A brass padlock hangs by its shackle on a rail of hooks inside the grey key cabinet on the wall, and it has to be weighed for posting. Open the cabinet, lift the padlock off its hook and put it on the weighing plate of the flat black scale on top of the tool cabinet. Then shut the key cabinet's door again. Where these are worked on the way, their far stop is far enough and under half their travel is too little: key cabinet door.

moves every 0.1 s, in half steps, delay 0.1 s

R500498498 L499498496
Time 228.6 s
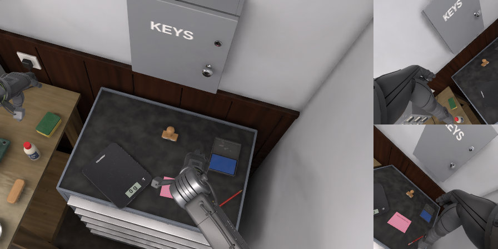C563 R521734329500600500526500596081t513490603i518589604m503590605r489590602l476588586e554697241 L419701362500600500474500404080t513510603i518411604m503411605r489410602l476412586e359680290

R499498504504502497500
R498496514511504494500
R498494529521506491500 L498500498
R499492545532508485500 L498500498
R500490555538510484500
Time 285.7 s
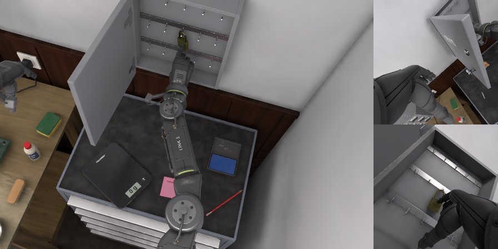C563 R513732421507557582517418555061t513489603i513588604m505536563r491534555l482533550e518725297 L418690362500600500474500404080t513510603i518411604m503411605r489410602l476412586e359669290

R508498497
R503494491
R498490488
R494484485
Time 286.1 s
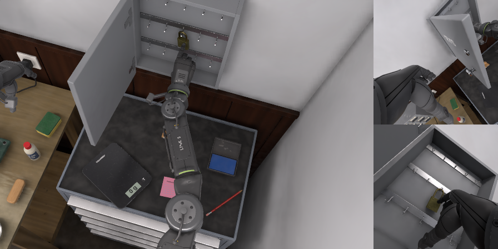C563 R514732421507557582518418555061t512489603i513588604m505536563r491534555l482533550e517725297 L418690363500600500474500404080t513510603i518411604m503411605r489410602l476412586e359669290

R490480485
R488478490
R487480496
R492486499
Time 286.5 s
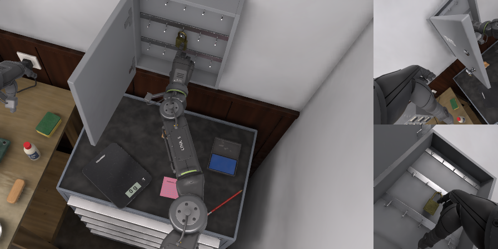C563 R513729420507557582518418555061t512489603i513588604m505536563r491534555l482533550e520724296 L418690362500600500474500404080t513510603i518411604m503411605r489410602l476412586e359669290

hold
R497494496
hold
hold
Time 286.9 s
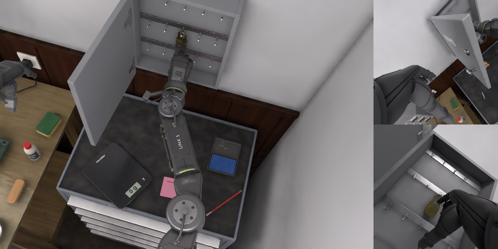C563 R512728420507557582518418555061t513489603i513588604m505536563r491534555l482533550e518723297 L418690363500600500474500404080t513510603i518411604m503411605r489410602l476412586e359669290

hold
R505500495
R511500494
R516502498
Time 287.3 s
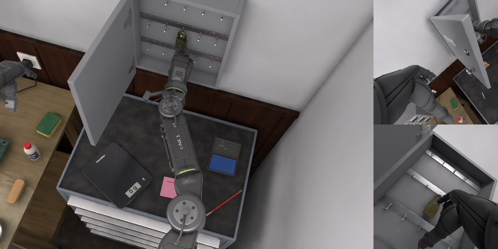C563 R512728420507557582517418555061t513489603i513588604m505536563r491534555l482533550e518723297 L418690362500600500474500404080t513510603i518411604m503411605r489410602l476412586e359669290

R518500501
R517500504
R511500504
R507500505
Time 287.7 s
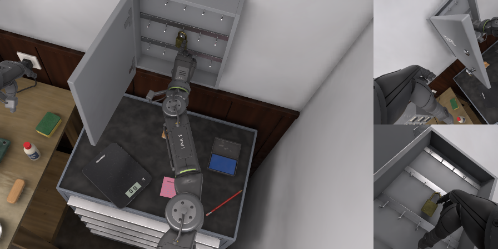C563 R515728421507557582518418555061t513489603i513588604m505536563r491534555l482533550e517723297 L418690362500600500474500404080t513510603i518411604m503411605r489410602l476412586e359669290

R503498504
hold
R499498496
R497498492
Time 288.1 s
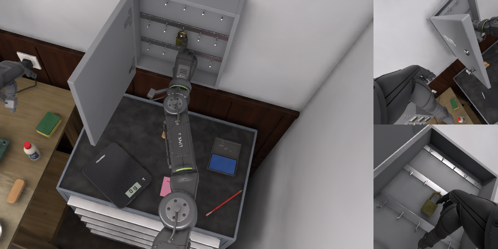C563 R515728423507557582517418555061t513489603i513588604m505536563r491534555l482533550e513724298 L418690362500600500474500404080t513510603i518411604m503411605r489410602l476412586e359669290

R492498489
R488498490
R487498494
R488498500
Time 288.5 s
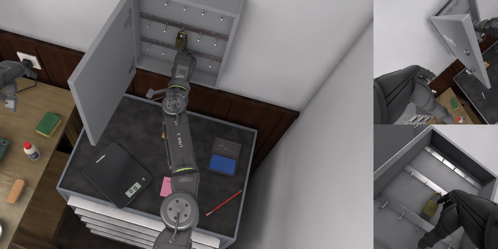C563 R514728422507557582518418555061t513489603i513588604m505536563r491534555l482533550e514724298 L418690362500600500474500404080t513510603i518411604m503411605r489410602l476412586e359669290

R493498505
R497498507
R499498504e416510517
Re429510513
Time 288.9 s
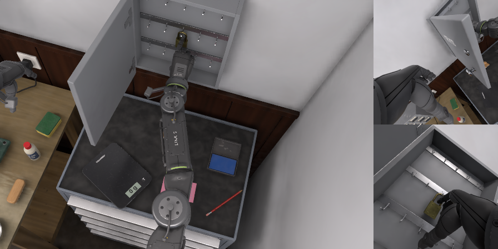C563 R513729424507557582517418555061t513489603i513588604m505536563r491534555l482533550e506725300 L418690362500600500474500404080t513510603i518411604m503411605r489410602l476412586e359669290

hold
hold
hold
hold
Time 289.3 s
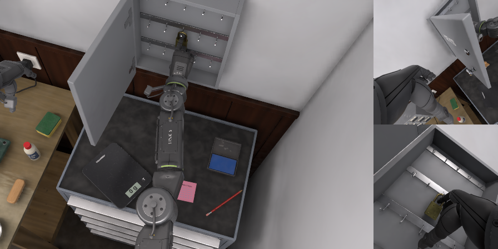C563 R513728425507557582517418555061t513489603i513588604m505536563r491534555l482533550e501725301 L418690363500600500474500404080t513510603i518411604m503411605r489410602l476412586e359669290

hold
hold
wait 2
Re488504502
hold
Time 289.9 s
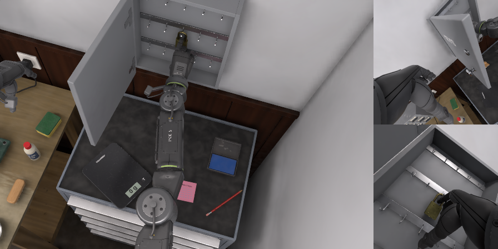C563 R513728425507557582518418555061t513489603i513588604m505536563r491534555l482533550e500725301 L418690363500600500474500404080t513510603i518411604m503411605r489410602l476412586e359669290

R500500490
hold
hold
hold
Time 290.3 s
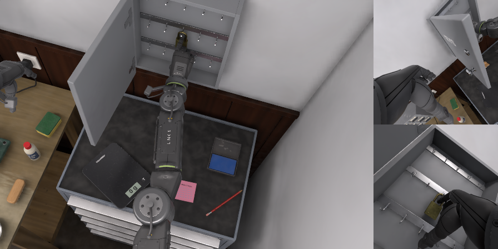C563 R513728425507557582518418555061t513489603i513588604m505536563r491534555l482533550e498726301 L418690362500600500474500404080t513510603i518411604m503411605r489410602l476412586e359669290

R500502490e522498497
R500504490e540496496
R500506490e540498494
R500506490e526504496
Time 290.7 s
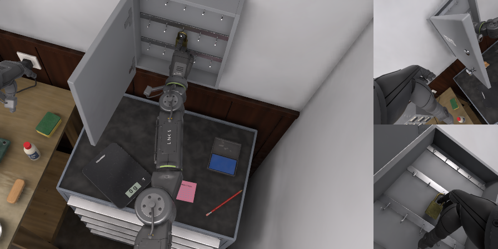C563 R513729425508557582517418555061t513489603i513588604m505536563r491534555l482533550e501726301 L418690363500600500474500404080t513510603i518411604m503411605r489410602l476412586e359669290

hold
hold
hold
Rt500508501
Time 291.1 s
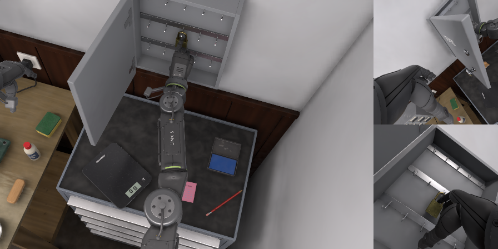C563 R513730424507557582518418555061t513489603i513589604m505536563r491534555l482533550e504726300 L418690362500600500474500404080t513510603i518411604m503411605r489410602l476412586e359669290

Rt500514503i500491503m500500499r500500499
Rm500500498l500500499
Rt500509502i500491503r500500498l500500498
Ri500492502m500500498
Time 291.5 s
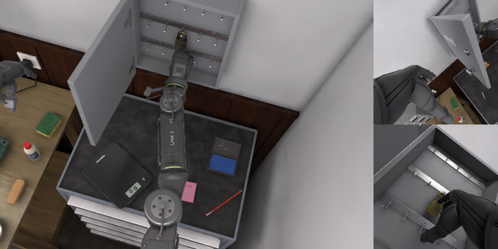C563 R513729424507556582517418555048t513502606i513587604m505537561r491534555l482533550e504726300 L418690362500600500474500404080t513510603i518411604m503411605r489410602l476412586e359669290

Rt500502500
Rr500500499
Rm500500499
hold
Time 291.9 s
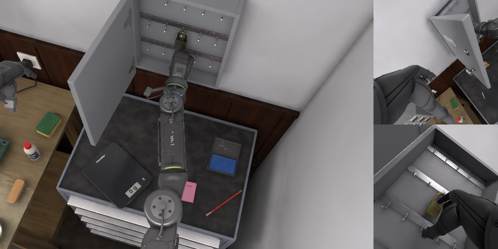C563 R513729424508556582517418555045t513505606i513587605m505537560r492534553l482533548e504726300 L418690362500600500474500404080t513510603i518411604m503411605r489410602l476412586e359669290

hold
R500506490r500501499l500501499
R500508486m500500499
R499510482
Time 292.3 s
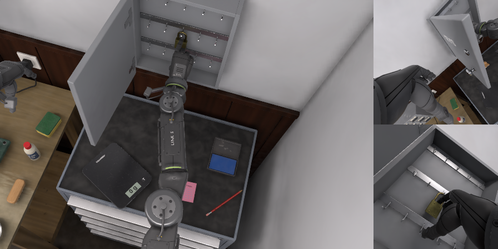C563 R513729424508556582518418554045t513505606i513587604m505537559r492534552l482533548e505726300 L418690362500600500474500404080t513510603i518411604m503411605r489410602l476412586e359669290

R499508480r500500499
R499506478
R497502478m500500499l500500499
R495502479t500501500i500488504
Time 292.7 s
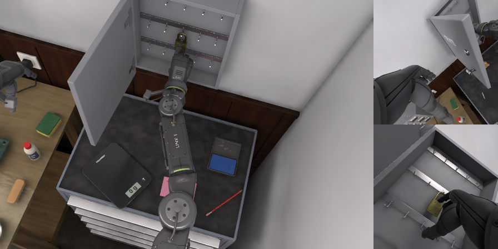C563 R512730422508556582517418554046t513505606i513590603m505537558r492534552l482534547e515725298 L418690362500600500474500404080t513510603i518411604m503411605r489410602l476412586e359669290

R495502481r500500499
R497502482t500501500m500500499e519492491
R498502484t500501500
R498500486m500500501
